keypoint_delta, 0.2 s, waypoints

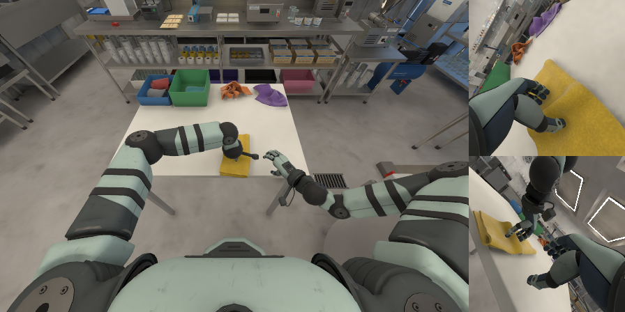R 140 539 321, -30 80 52, -40 -60 70, 55, tips 13 5 105, 18 73 106, 3 73 105, -11 74 103. L 8 595 413, 0 100 2, -2 2 -100, 54, tips 12 -7 104, 18 -75 105, 4 -73 105, -10 -69 102. Base. Head 0 56. Camera 1412, 0 83 56, 100 0 0

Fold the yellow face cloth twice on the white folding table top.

R500499501498498501502504495t500500500i500500500m500500500r500500500 L501504497503500505494500496t500500501i500501500m500502500r500502500 B500500501
